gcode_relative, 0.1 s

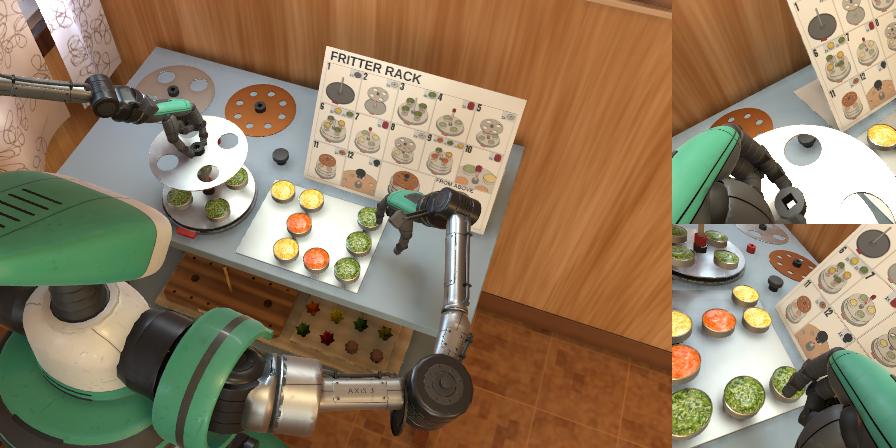R 523 -270 93, -20 17 -97, 64 77 0, 42, tips 15 8 124, 15 86 126, 6 43 74, -10 40 66, -21 39 59. L 504 152 170, -7 -40 -91, -99 17 1, 13, tips 15 -27 125, 15 -65 125, 7 -45 62, -10 -43 56, -22 -41 51. Base. Camera -187 -507 1213, 51 25 -83, 43 -90 -1

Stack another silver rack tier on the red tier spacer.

T2 G91 G1 X0.1 Y0.4 Z-12.9 A0.0 B0.0 C0.0 S0.0
